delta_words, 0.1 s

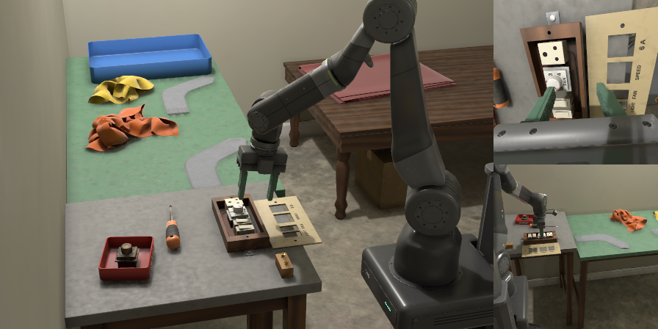R 13 878 1561, -16 99 -4, 96 17 21, 62. Base. Camera 960, 0 45 89, 100 1 0

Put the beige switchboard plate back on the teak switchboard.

R right 52 down 7 away 8 tipnear 2 tipleft 12 close 40 B500500500
